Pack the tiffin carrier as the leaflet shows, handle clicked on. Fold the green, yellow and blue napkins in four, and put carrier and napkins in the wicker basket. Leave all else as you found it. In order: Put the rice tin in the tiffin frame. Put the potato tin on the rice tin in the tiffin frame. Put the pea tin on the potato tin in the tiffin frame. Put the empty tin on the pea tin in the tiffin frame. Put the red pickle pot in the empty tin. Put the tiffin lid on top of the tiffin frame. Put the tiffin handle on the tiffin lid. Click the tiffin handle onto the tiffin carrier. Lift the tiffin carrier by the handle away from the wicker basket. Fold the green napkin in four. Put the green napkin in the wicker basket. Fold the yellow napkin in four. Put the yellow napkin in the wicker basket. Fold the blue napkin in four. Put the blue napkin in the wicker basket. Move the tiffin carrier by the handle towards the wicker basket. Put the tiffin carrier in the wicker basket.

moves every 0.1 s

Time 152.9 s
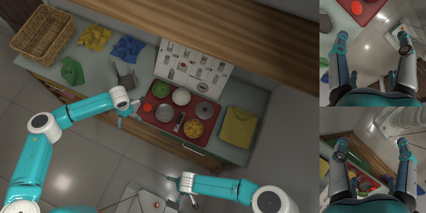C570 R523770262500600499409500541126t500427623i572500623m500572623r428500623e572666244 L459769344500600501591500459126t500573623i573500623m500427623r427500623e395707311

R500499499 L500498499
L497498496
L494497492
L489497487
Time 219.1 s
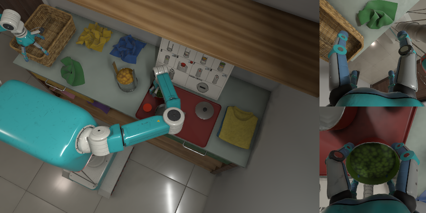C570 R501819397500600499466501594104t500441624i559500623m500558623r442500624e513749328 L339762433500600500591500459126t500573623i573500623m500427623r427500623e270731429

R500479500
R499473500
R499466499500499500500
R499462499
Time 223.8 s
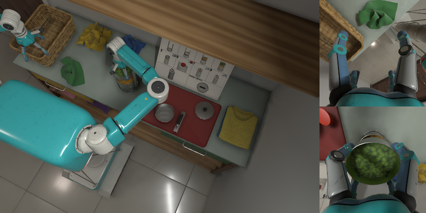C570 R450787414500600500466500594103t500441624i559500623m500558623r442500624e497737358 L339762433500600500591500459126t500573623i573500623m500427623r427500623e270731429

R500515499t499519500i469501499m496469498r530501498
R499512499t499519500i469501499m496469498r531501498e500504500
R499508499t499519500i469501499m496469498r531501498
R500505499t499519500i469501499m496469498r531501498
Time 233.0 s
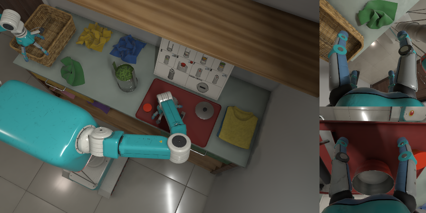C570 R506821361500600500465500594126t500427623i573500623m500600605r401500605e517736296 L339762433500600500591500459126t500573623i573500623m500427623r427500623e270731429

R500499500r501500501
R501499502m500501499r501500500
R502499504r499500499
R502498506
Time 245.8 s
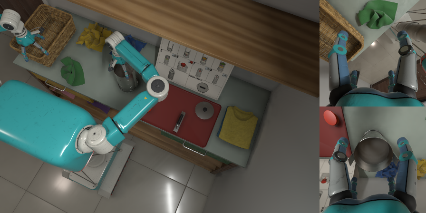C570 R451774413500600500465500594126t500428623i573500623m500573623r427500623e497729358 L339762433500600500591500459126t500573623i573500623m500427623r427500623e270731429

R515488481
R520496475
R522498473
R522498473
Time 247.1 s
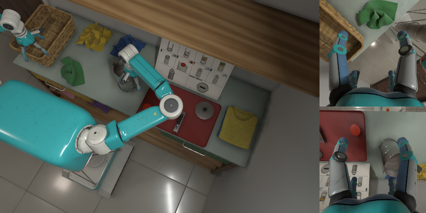C570 R468772392500600500465500594126t500428624i572500623m500572623r428500623e511727335 L338762433500600500591500459126t500573623i573500623m500427623r427500623e270731429

R518511472i488500500
R517510472t500510499i489500499m500489499r510500499
R516511474t500506499i489500499m500489499r510500499
R515513476t500505500i488500500m500489500r511500500
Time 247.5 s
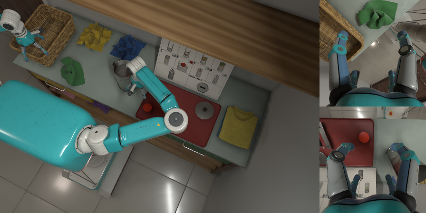C570 R475778381499600500465499594102t500442623i557500623m500557623r442500623e515728320 L339762433500600500591500459126t500573623i573500623m500427623r427500623e270731429

R513516479t500505500i494500500m500495500r511500500
R511518482t500506500i494500500m500494500r505500500
R508521486499500500500t500507500i496500500m500495500r505500500
R506524490t500499500m500496500
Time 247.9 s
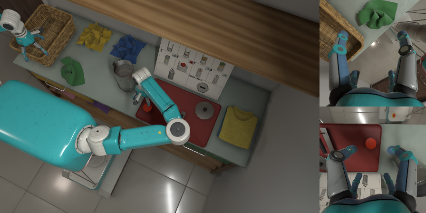C570 R480786373499600500465500594087t500448623i549500623m500549623r451500623e517729310 L339762433500600500591500459126t500573623i573500623m500427623r427500623e270731429

R504528494t500504500i487500499m500487499r514500499
R501530497t500503500i499500500m500499500r501500500
R500532498t500505500e500513504
R500531499e500512503
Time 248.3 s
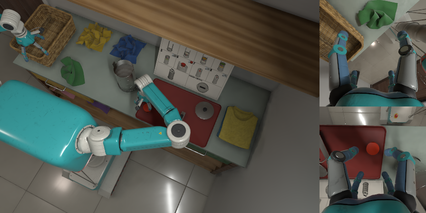C570 R481799371499600499465500594079t500452623i544500623m500544623r456500623e517734310 L339762433500600500591500459126t500573623i573500623m500427623r427500623e270731429

R500528499
R499525500
R500521500
R500516499
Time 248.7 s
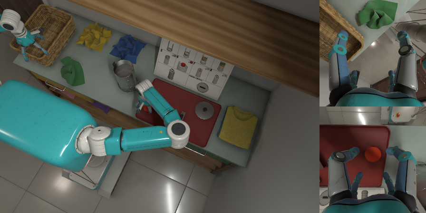C570 R481811371499600499466500594080t500453623i546500623m500546623r454500623e517740311 L339762433500600500591500459126t500573623i573500623m500427623r427500623e270731429

R500511499
R499508499
R499504500
R500500500
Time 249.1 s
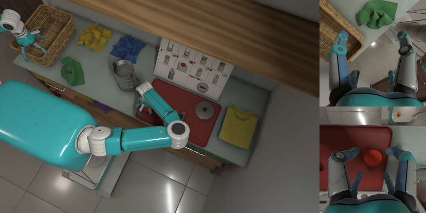C570 R481815371499600500466500594080t500453623i546500623m500546623r454500623e517742311 L339762433500600500591500459126t500573623i573500623m500427623r427500623e270731429

hold
hold
R500502499t500504500i496500500m500496500r504500500
R500506499t500505500i495500500m500495500r505500500
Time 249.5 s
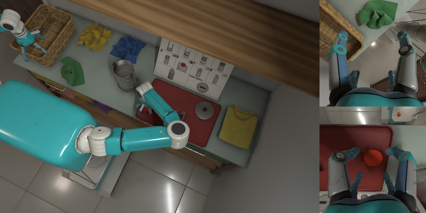C570 R481816371499600500466500594077t500455623i545500623m500545623r455500623e517743311 L339762433500600500591500459126t500573623i573500623m500427623r427500623e270731429

R499510499500499499500t500505500i495500500m500495500r505500500
R499513499t500505500i495500500m500495500r505500500
R500513499i495500500m500495500r505500500
R500511499t500510499i486500498m500486498r514500498
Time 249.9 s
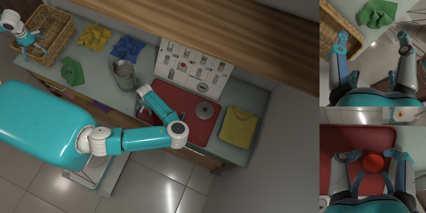C570 R481822371500600500465500594066t500460623i539500623m500539623r461500623e517746312 L339762433500600500591500459126t500573623i573500623m500427623r427500623e270731429

R500508499501500500500t500504499i495500499m500495499r505500499
R500505499t500499500i501500500m500501500r499500500
R500502500i506500501m500506501r494500501
hold
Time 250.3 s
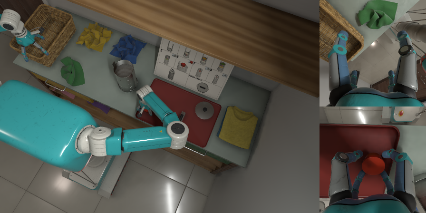C570 R481824371500600500465500594062t500461623i538500623m500538623r463500623e516747312 L339762433500600500591500459126t500573623i573500623m500427623r427500623e270731429

Rt500499500
hold
Rt500504500i496500500m500496500r504500500
Rt500505500i495500500m500495500r505500500
Rt500505500
Rt500505500i495500500m500495500r505500500
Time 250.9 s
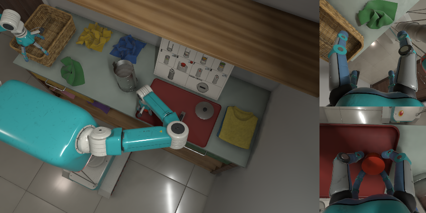C570 R481824371500600500465500594055t500466623i535500623m500535623r465500623e516747312 L339762433500600500591500459126t500573623i573500623m500427623r427500623e270731429

Rt500505500i495500500m500495500r505500500
Rt500505500i495500500m500495500r505500500
Rt500505500i495500500m500495500r505500500
Rt500501500i498500500m500498500r505500500
Rt500502499i497500499m500497499r503500499
Rt500505498i492500497m500492497r508500497
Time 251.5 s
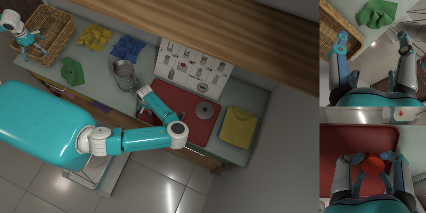C570 R481824371500600500465500594047t500470623i531500623m500531623r470500624e516747312 L339762433500600500591500459126t500573623i573500623m500427623r427500623e270731429

Rt500509497i487500496m500487496r512500496
Rt500510497i487500496m500487496r513500496
hold
Ri488500496
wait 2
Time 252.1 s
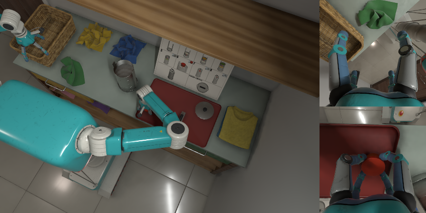C570 R481824371500600500465500594042t500473622i529500622m500529622r473500622e516747312 L339762433500600500591500459126t500573623i573500623m500427623r427500623e270731429

R499494499
R499488499
R500481499
R501476500
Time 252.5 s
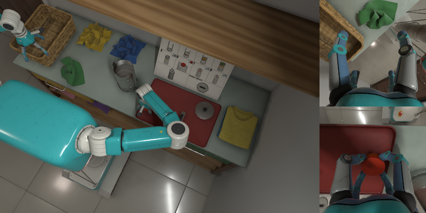C570 R481819371500600500465500594042t500473622i529500622m500529622r473500622e517745312 L339762433500600500591500459126t500573623i573500623m500427623r427500623e270731429

R499470501
R498466502
R497465503
R495465505499501500500
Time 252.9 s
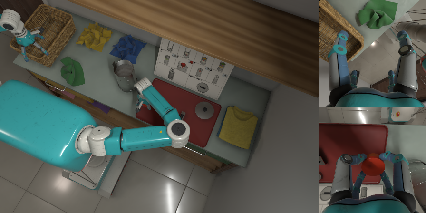C570 R480805372500600500465500594042t500473622i529500622m500529622r473500622e517739311 L339762433500600500591500459126t500573623i573500623m500427623r427500623e270731429

R493466508
R492467511500500500500
R491467512e498486513 Le500501500
R491466512
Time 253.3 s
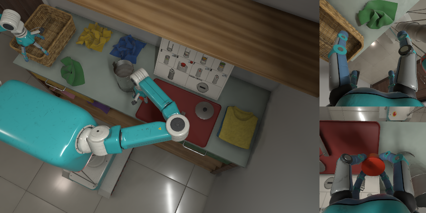C570 R477791377500600500465500594042t500473622i529500622m500529622r473500622e516733316 L339762433500600500591500459126t500573623i573500623m500427623r427500623e270731429

R491466512
R490467511
R490469512m501488496
R489471514m501488496
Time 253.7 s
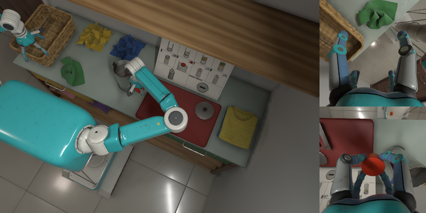C570 R473777383500600500465500594042t500473622i529500622m500529622r473500622e515728323 L339762433500600500591500459126t500573623i573500623m500427623r427500623e270731429

R487476517m501488496
R485481519m501488496
R483488522m501488496
R481493525m502488496
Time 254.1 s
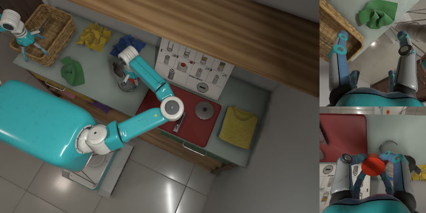C570 R466771392500600500465500594042t500473622i529500622m500529622r473500622e511727334 L339762433500600500591500459126t500573623i573500623m500427623r427500623e270731429

R480497526m502488496
R479498527m502488496
R478498528m502488496
R479499528m502488496
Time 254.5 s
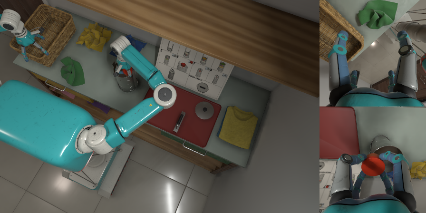C570 R457770404500600499465501594042t500473622i529500622m500529622r473500622e504727348 L339762433500600500591500459126t500573623i573500623m500427623r427500623e270731429

R480501526m502488496
R483504522m502488496
R488510515m502488496
R493515508i488501496m502488496r511501496
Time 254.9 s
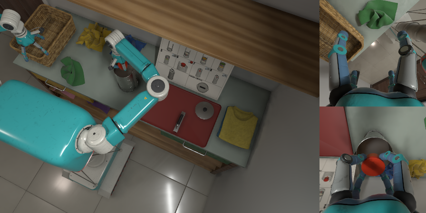C570 R451774413500600499465501594042t500473622i529500622m500529622r473500622e497729358 L339762433500600500591500459126t500573623i573500623m500427623r427500623e270731429

R497517502i488501496m502488496r511501496e499507502
R499516500i488501496m502488496r511501496e502506498
R500513499i488501496m502488496
R500509499i488501496m502488496
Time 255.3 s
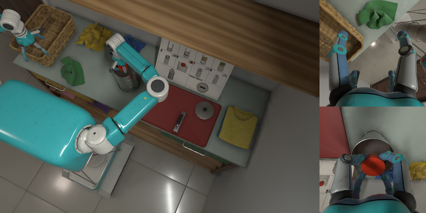C570 R451781414500600500465500594042t500473622i529500622m500529622r473500622e497732358 L339762433500600500591500459126t500573623i573500623m500427623r427500623e270731429

Ri488501496m502488496
Ri488501496m502488496
Ri487501496m502488496
Ri487501496m502488496
R500499499t500507498i487501496m502488496r510501497
R500500499i487501496m502488496r510501497
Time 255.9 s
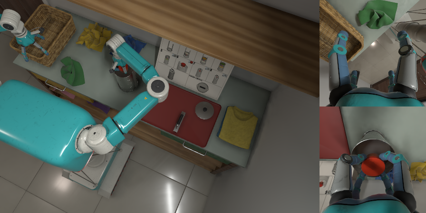C570 R451781414500600500465500594042t500473622i529500622m500529622r473500622e497733358 L339762433500600500591500459126t500573623i573500623m500427623r427500623e270731429

R499501499i487501496m502488496r510501497
R499503499i488501496m502488496
R500505499i488501496m502488496r510501496
R500506499i488501496m503488496r510501496
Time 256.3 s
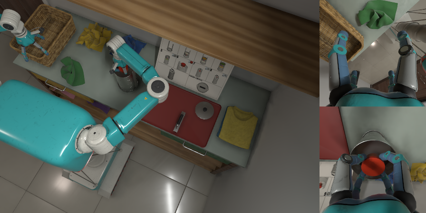C570 R451784414500600500465500594042t500472623i529500622m500528622r473500622e497734358 L339762433500600500591500459126t500573623i573500623m500427623r427500623e270731429

R499507499i487501496m503488496r510501496
R499507499i487501496m503488496r510501497
R500507499i487501496m503488496r510501497
R500506499501501500500i487501496m503488496r510501497
